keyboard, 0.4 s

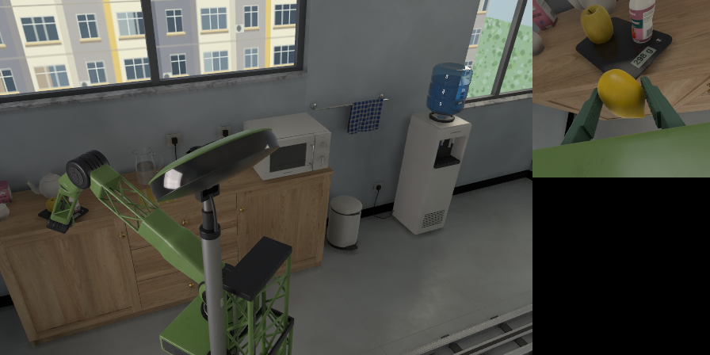R -1026 1316 1756, -37 56 74, 90 0 44, 62. Base. Camera 1568, 1 51 86, 100 -1 0

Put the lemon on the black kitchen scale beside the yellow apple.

> a38 r18 w66 e12 x6
